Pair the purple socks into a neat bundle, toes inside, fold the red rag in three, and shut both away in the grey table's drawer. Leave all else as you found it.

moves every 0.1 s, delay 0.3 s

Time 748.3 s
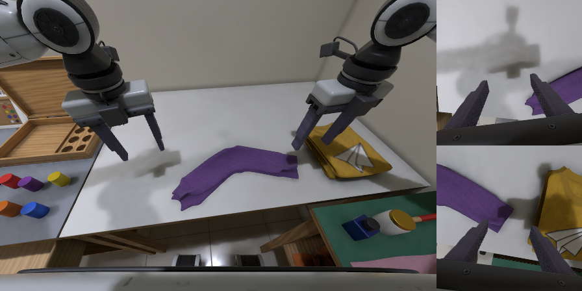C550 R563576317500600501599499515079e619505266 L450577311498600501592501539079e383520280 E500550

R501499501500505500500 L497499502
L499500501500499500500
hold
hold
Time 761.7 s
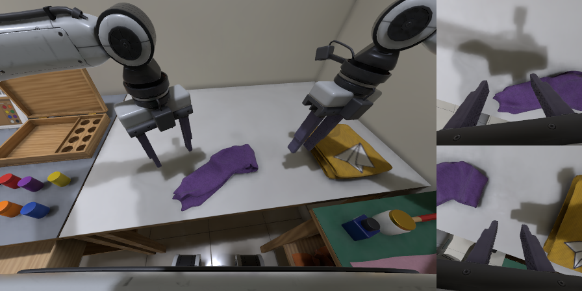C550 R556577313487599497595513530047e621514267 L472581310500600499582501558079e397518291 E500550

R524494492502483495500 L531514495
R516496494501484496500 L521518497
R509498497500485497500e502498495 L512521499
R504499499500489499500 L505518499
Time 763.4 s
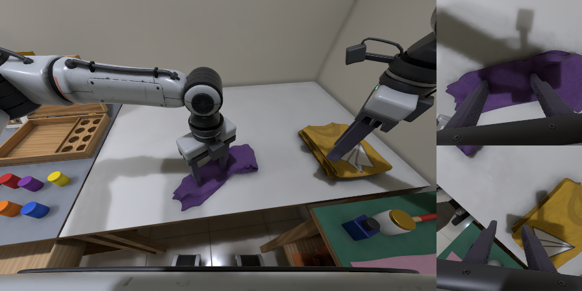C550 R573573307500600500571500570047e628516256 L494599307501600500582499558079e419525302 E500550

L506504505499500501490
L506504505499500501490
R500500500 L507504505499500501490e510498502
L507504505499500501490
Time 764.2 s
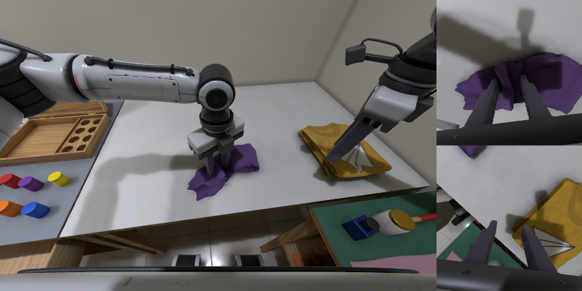C550 R573573307500600500571500570047e628516256 L499599311501600500582499558040e424525303 E500550

L500505500500500501490
L499505499499500501490
L498505499499500501491
L498505499499500501494
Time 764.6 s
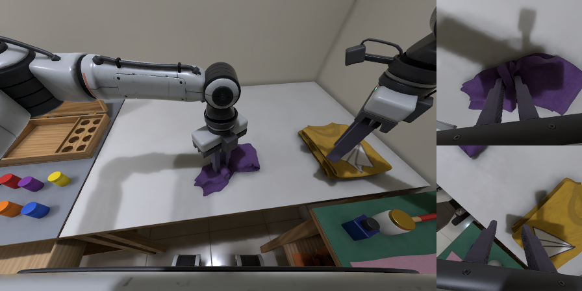C550 R573573307500600500571500570047e628516256 L501599312501600500581499558020e426525303 E500550

L498505499499500501495
hold
L499502499
L500497499
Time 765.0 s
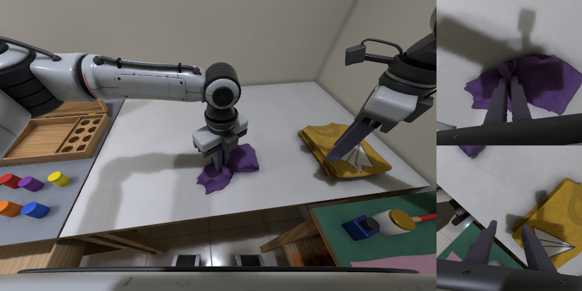C550 R573573307500600500571500570047e628516256 L501599313501600500581499558008e426525303 E500550

L502488501
L505477503
L509471504501500499500
L511469506502500498500
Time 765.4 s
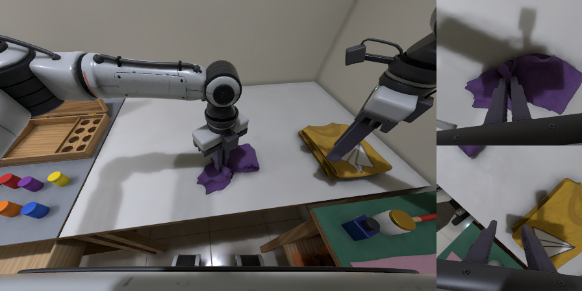C550 R573573307500600500571500570047e628516256 L501598312500600500581500558007e427524303 E500550

L514469507502500495500
L517470509504500492500
L519473510505500490500
L520476511506500489500e496490497
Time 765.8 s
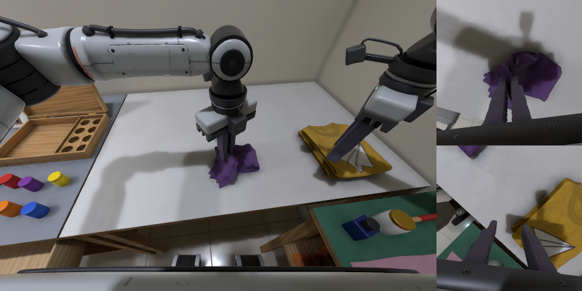C550 R573573307500600500571500570047e628516256 L506585315503600502581497558007e429519303 E500550

L520481511506500488500e493496498
L520486510507500487500e491502499
L517491509506500489500e490503499
L512494506504501492500
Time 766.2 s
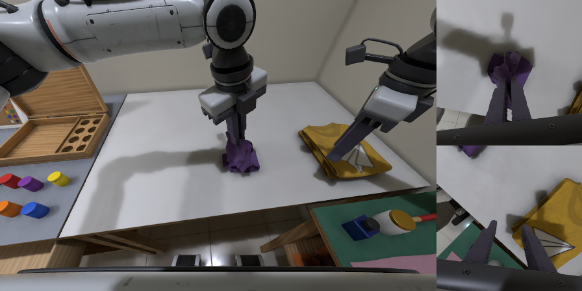C550 R573573307500600500571500570047e628516256 L514574319518598509580480557007e428515302 E500550

L507497503502500495500
L503499502501500497500
hold
hold
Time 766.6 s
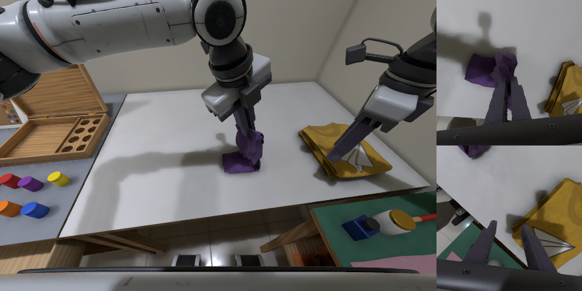C550 R573573307500600500571500570047e628516256 L521570322532593516576465555007e425516301 E500550

hold
hold
hold
L500503500502500498500
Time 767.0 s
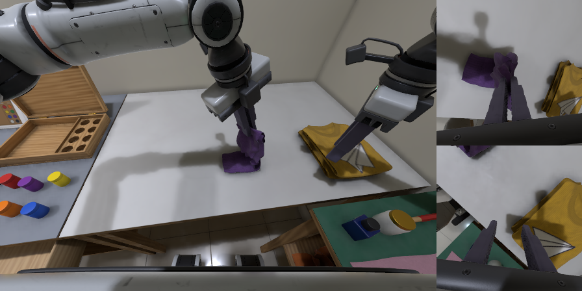C550 R573573307500600500571500570047e628516256 L521570322534593516575463555007e424516301 E500550

L500507500503500495500
L499512500504500492500
L498515500506500489500
L496517498506500488500
L493517496505500489500
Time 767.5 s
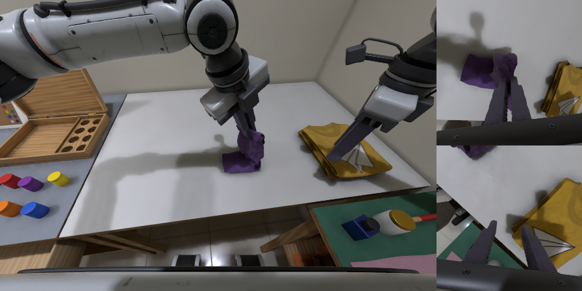C550 R573573307500600500571500570047e628516256 L521571322537591519574459554007e422518301 E500550

L489517494504500491500
L486517492503500493500
L485516491502500496500
L483516491501500498500
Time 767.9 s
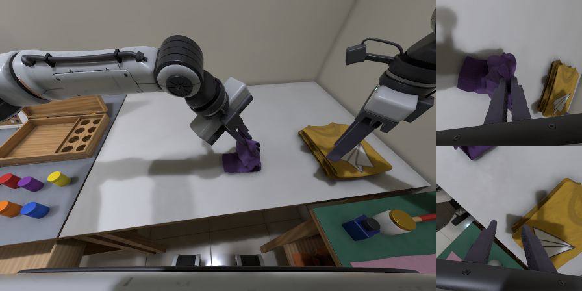C550 R573573307500600500571500570047e628516256 L519578322551582526566443550007e410527299 E500550

L482515491e481505489
L482515491e482504488
L482514491499500502500
L483513491
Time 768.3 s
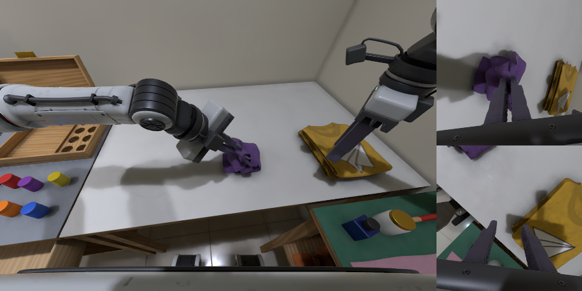C550 R573573307500600500571500570047e628516256 L512586318557577529561437548007e399534294 E500550

L487510493499500502500
L491506496
hold
hold
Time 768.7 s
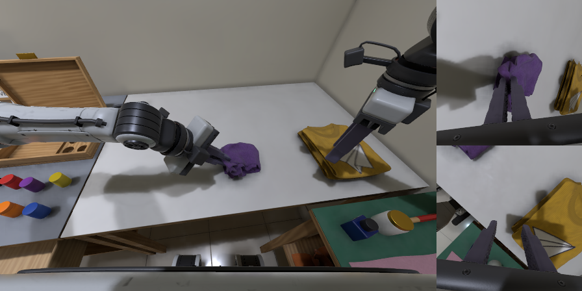C550 R573574307500600500571500570047e628516256 L504593314556578528562438548007e392537289 E500550

hold
L500500500500500500521
hold
hold
hold
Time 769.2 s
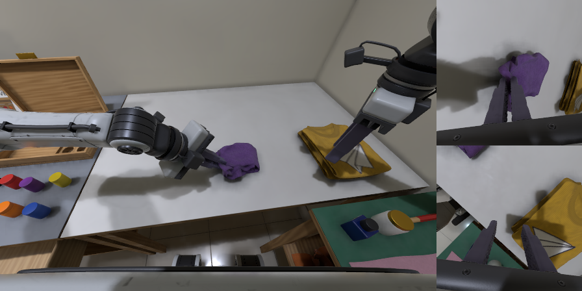C550 R573574307500600500571500570047e628516256 L502594313555579528563439549007e390538288 E500550

L499500500
L496499498499500502500
L491499495498500504500
L485498493497500506500
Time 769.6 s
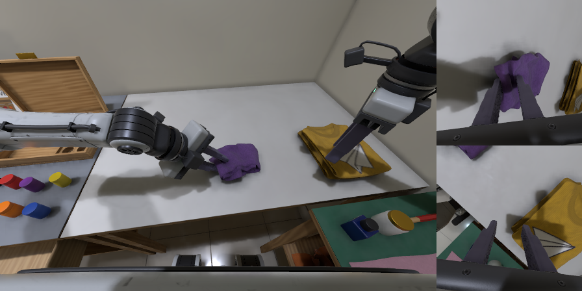C550 R573574307500600500571500570047e628516256 L502594313555579528563439549028e390538288 E500550

L481496491496500508500
L480492490495500511500
L481487491494500512500
L484480493493501513500
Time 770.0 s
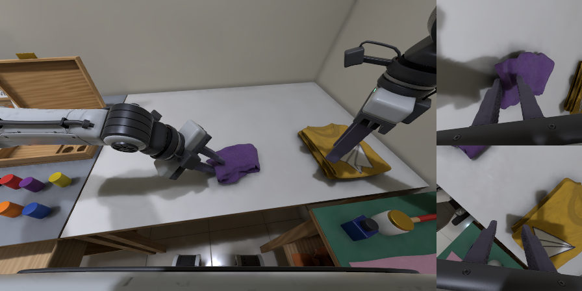C550 R573574307500600500571500570047e628516256 L498594311551582526566444550028e389535287 E500550

L485475494493503514504
L481478495495506513500
L475484498497510510506
L470490500499514507500
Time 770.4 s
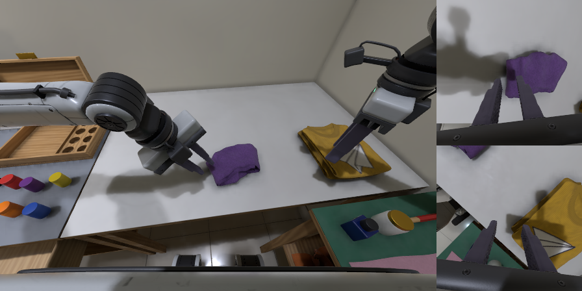C550 R573574307500600500571500570047e628516256 L490588307536592518574461554028e391527288 E500550

L466494501500516505508e482498483
L465496501500517505500
L465496501500517505503
L465496501500517505500
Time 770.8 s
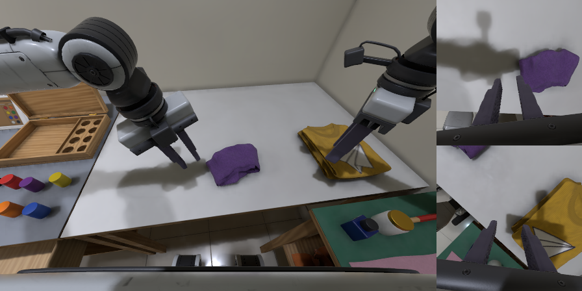C550 R573574307500600500571500570047e628516256 L479580306523597509587476544028e390521287 E500550

L464497501500517506500
L464497501500518506500
L465496501500518505505
L465496501500517505500
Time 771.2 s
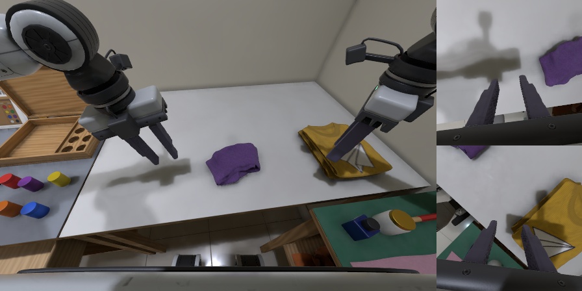C550 R573573307500600500571500570047e628516256 L464577307518598504596482519039e382521279 E500550

L464496502501517505500
L464496502501517505500e490500484
L465496501500517506504e490500485
L467496501500517505500e492500486
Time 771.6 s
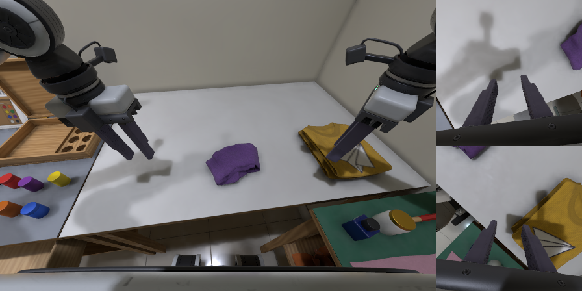C550 R573573307500600500571500570047e628516256 L448576307511599501599489493044e376523272 E500550

L470497502500515504500
L477497501500511504500
L486498501500506503500
L494499501501503501500
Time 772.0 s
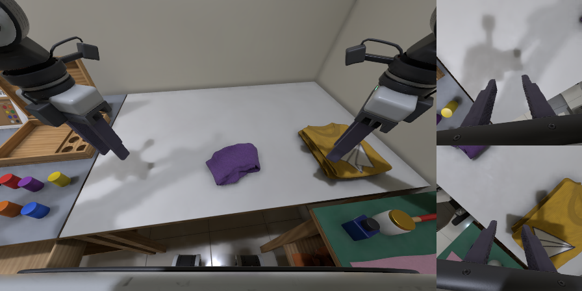C550 R573573307500600500571500570047e628516256 L432574308504600500594496467048e371524265 E500550

hold
hold
hold
hold
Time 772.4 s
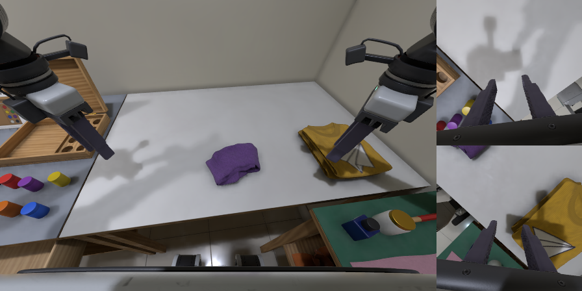C550 R573573307500600500571500570047e628516256 L425573308500600500590500457048e369524262 E500550

hold
B499500497
B497500492
B495500485
B493500477
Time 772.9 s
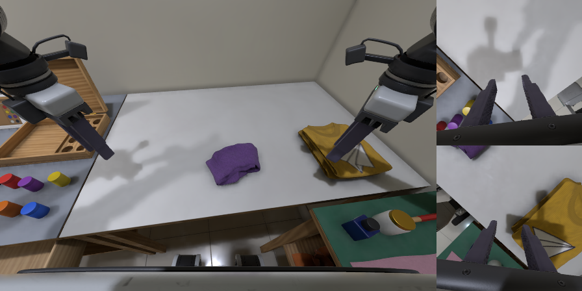C550 R573573307500600500571500570047e628516256 L425573308500600500590500457048e369524261 E500550

L501500500 B491500469
R501500499 B489500462
B486501456
B484501451
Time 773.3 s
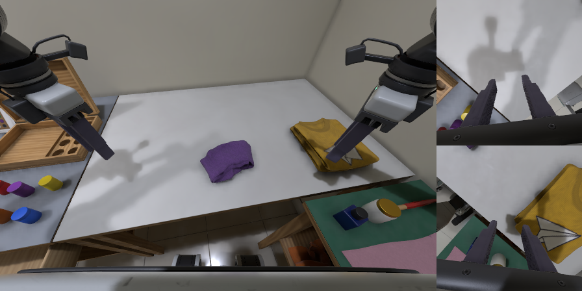C550 R573573307500600500571500570047e627516258 L426573308500600500590500457048e369524260 E500550

L500500500 B483501445
B481501439
B480501434
B478501430
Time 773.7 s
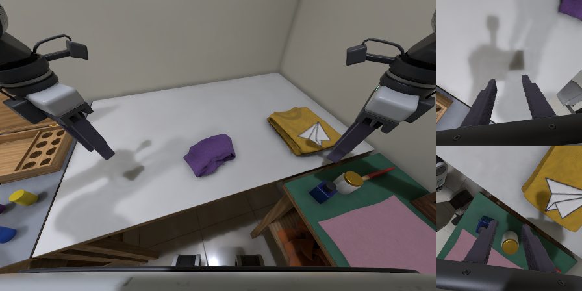C550 R573573306500600500571500570047e627516260 L426573308500600500590500457048e369524260 E500550

R501500500 B477502426
L501500500 B476502423
B476502421
B475502420
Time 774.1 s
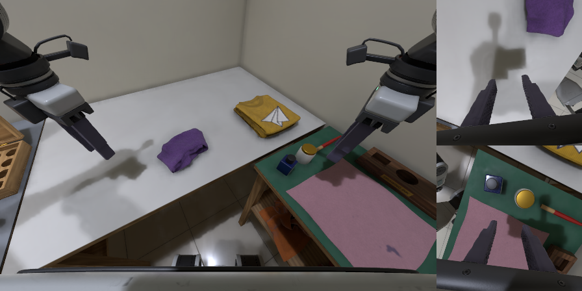C550 R573573306500600500571500570047e627516261 L426573308500600500590500457048e368524259 E500550

B475502419
B475502418
B475502418
B475502419
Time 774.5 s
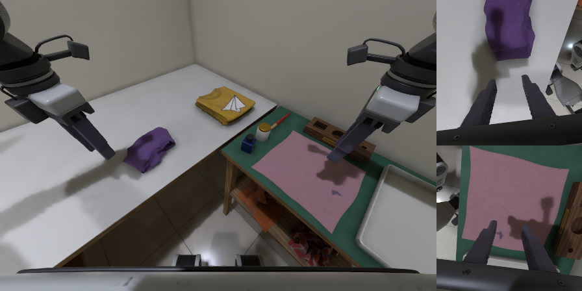C550 R573573306500600500571500570047e627516261 L426573308500600500590500457048e368524259 E500550

B475502420
B476501423
B477501426
B478501430
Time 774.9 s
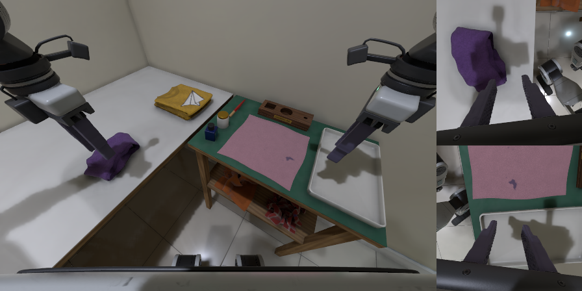C550 R573573306500600500571500570047e627516261 L426573308500600500590500457048e368524260 E500550

L499500500500500500500 B480502434
R499500500 B481501438
B483501443
B484501449
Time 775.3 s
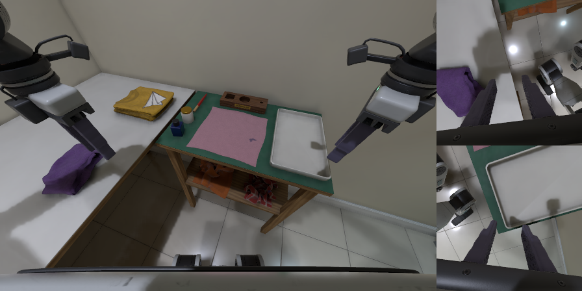C550 R573573306500600500571500570047e627516260 L426573308500600500590500457048e369524260 E500550

B486501456
B488500462
B491500469
L500500500 B493500476
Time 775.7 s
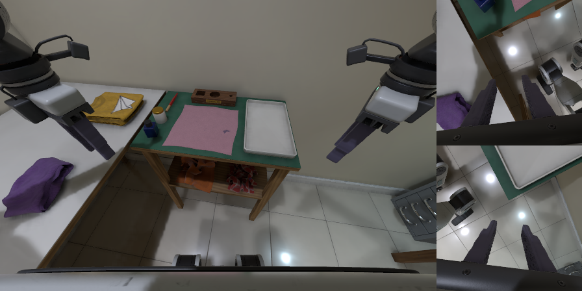C550 R573573306500600500571500570047e627516259 L426573308500600500590500457048e369524261 E500550

R499500501 L499500500 B495500483
L499500499 B497500490
hold
hold
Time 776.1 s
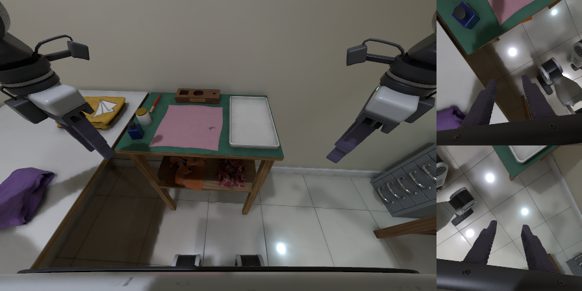C550 R573573307500600500571500570047e628516257 L426573308500600500590500457048e369524262 E500550

R497503500500498500500 L503503500500503500500
R493507499501496500500 L508507499501506500500
R487512498502494499500 L514512499501510501500
R481516497502491499500 L519516499502514501500
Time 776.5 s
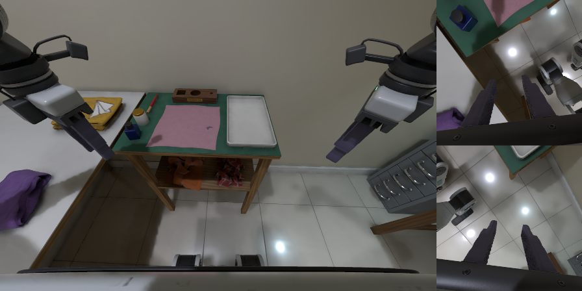C550 R573573307500600500571500570047e628516256 L426573308500600500590500456048e370524262 E500550

R479519497502489499500 L521519498502516501500
R479519497502489499500 L523520498502517501500
R478519496502489500500 L524520498502518501500
R477520496502489500500 L523520498502518501500
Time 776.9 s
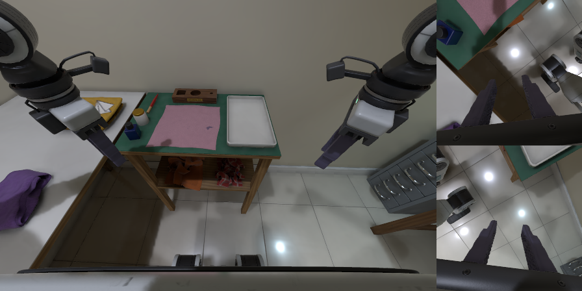C550 R566579306501600502563497578047e627516259 L433579308499600502581502441048e371525265 E500550

R477520497502489499500 L523520498502518501500
R478520497502489499500e488498517 L523519498503518501500
R478520497502489500500 L523519498503517501500e513503516
R477519497503489500500 L524520498502517501500
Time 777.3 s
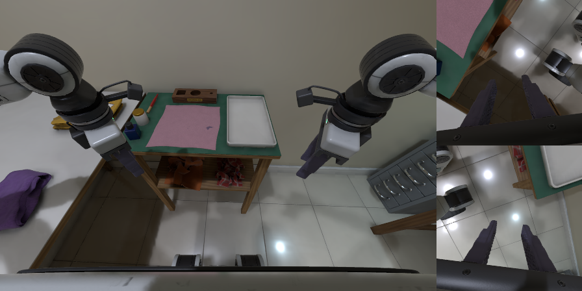C550 R556588304502600506548494587047e623517266 L443588307498600506562506422048e375528272 E500550

R477520496503489499500 L524520499502517501500
R478520496502489499500 L523520498502517500500
R478519497502489500500 L523519498502518500500
R477519497502489500500 L523519498502518501500
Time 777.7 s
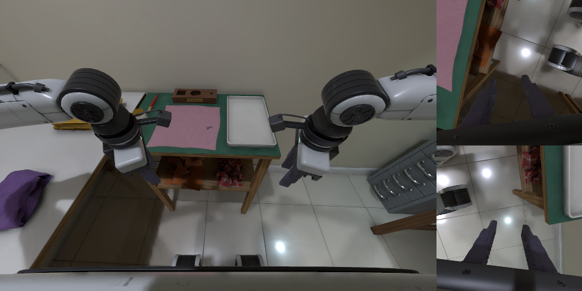C550 R547597303502600510533490594047e617516274 L453597306497600510538510408048e381530279 E500550

R478520497503489499500 L524520498503517501500
R479522498504490499500 L523523499504516501500
R484528500506492499500 L521528501506512501500
R489534503509495500500 L519534503509508500500e519517511
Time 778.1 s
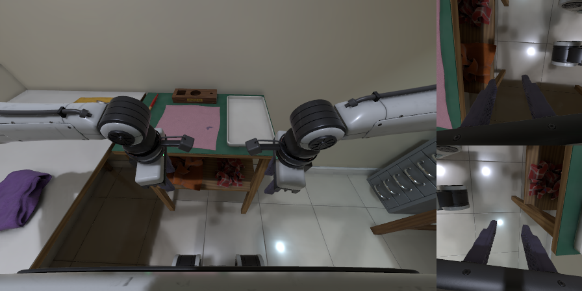C550 R536606302502599513516487598047e609519283 L464606305499599513512513402048e389534287 E500550

R493540506512497500500e482525513 L518540505512504500500
R496545508514499499500 L517544506514502499500
R498546508515500500500 L517546507515501499500
R498546508516500500500 L517547508516500499500
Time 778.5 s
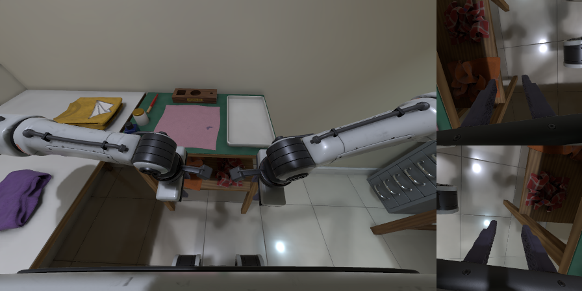C550 R530622303502596527505473596047e598528293 L474622306500596527495527404048e400543294 E500550

R498546509516500500500e484552500 L517546508516499499500
R498546509516499500500e493561489 L516546507516500499500
R499544509516499500500e500565478 L516544508515500499500
R499542509515500499500e498558475 L516542509515500499500
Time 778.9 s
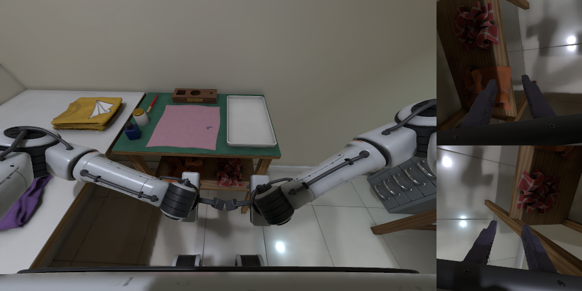C550 R529640305503589545505455589047e591542296 L480640308502589545495545411048e408556295 E500550

R500537512513500499500e497546475 L514538511513500499500
R501533516512500500500e496534480 L512533514511500499500
R502530518510500500500e494526484 L510529517510500499500
R502528519509500499500e495524483 L509528517509501499500
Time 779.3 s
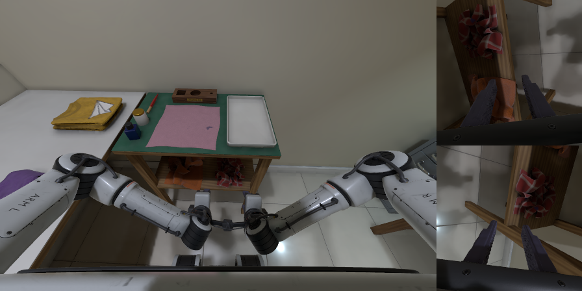C550 R528660309503577564504436577047e588569288 L488660312503577564496564423048e421573292 E500550

R502526519509500500500 L510526518509501499500e514523482
R502526518509500500500 L510526518508500499500e515525479
R502525517508499499500 L508526516508500500500
R502523515507500500500 L509523515507500500500
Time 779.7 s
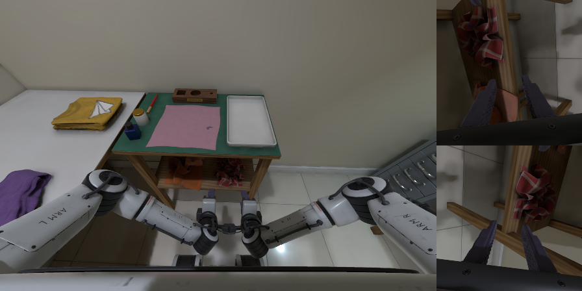C550 R528673317504566575503425566047e585582280 L492673319504566575496575434048e431583286 E500550

R501517512506500500500 L507517511505500499500
R500511508e494510491 L504511507504500499500
R501505503501500500500 L501506503
hold
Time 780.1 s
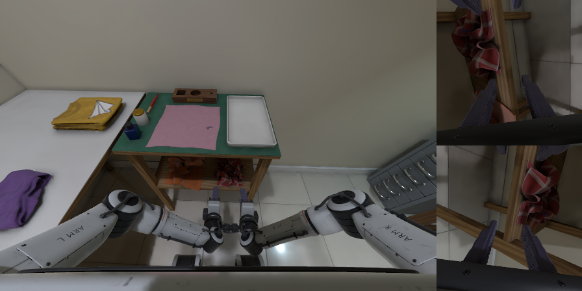C550 R529684324504556583503417556047e579590275 L497683326504557582497582443048e439593278 E500550

R500500500 L500500500
hold
R500501504 L500501503
R500504519 L500504518
R500507533 L500507531
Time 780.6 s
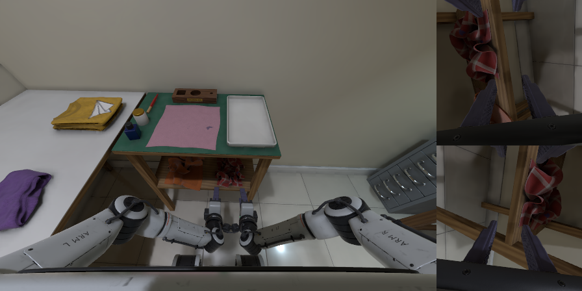C550 R529685325504555584503416554047e577593273 L497686327504554584498584446048e442595275 E500550

R501509528 L501509527
R501510515 L501510515
R500509505 L501508505
R500506501 L500506501
